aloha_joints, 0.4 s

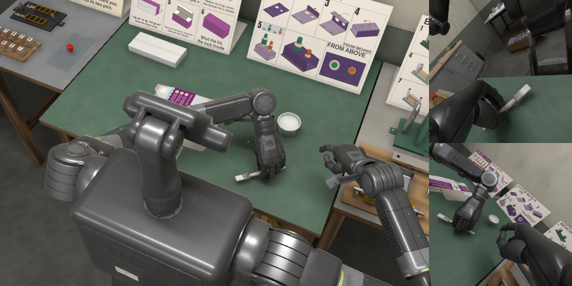R joints 16 70 -16 125 72 -52 7, 411 -258 961, 12 16 -98, 82 54 19, 0, tips 32 78 95, 28 109 122, 5 40 64, -10 38 59, -22 37 54. L joints 58 1 -62 61 85 -93 -87, 415 -72 829, 0 0 -100, 76 65 0, 8, tips 15 -34 125, 21 -58 125, 4 -56 124, -13 -51 121, -28 -54 110. Torso joints 311. Base. Camera -320 -237 1976, 54 24 -81, 42 -91 1
[1.015, 0.011, -1.082, 1.059, 1.483, -1.614, -1.520, 0.08, 0.015, -0.034, 0.125, 0.021, -0.058, 0.125, 0.004, -0.056, 0.124, -0.013, -0.051, 0.121, -0.028, -0.054, 0.110, 0.273, 1.224, -0.272, 2.189, 1.260, -0.913, 0.116, 0.00, 0.032, 0.078, 0.095, 0.028, 0.109, 0.122, 0.005, 0.040, 0.064, -0.010, 0.038, 0.059, -0.022, 0.037, 0.054, 0.311, 0.000, 0.000, 0.000]

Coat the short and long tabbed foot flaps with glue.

[1.000, 0.006, -1.088, 1.031, 1.470, -1.595, -1.549, 0.00, 0.016, -0.046, 0.121, 0.021, -0.051, 0.123, 0.004, -0.052, 0.123, -0.013, -0.051, 0.120, -0.028, -0.055, 0.109, 0.273, 1.223, -0.272, 2.189, 1.260, -0.912, 0.115, 0.00, 0.033, 0.078, 0.095, 0.028, 0.110, 0.122, 0.005, 0.040, 0.064, -0.010, 0.038, 0.059, -0.022, 0.037, 0.054, 0.311, 0.000, 0.000, 0.000]
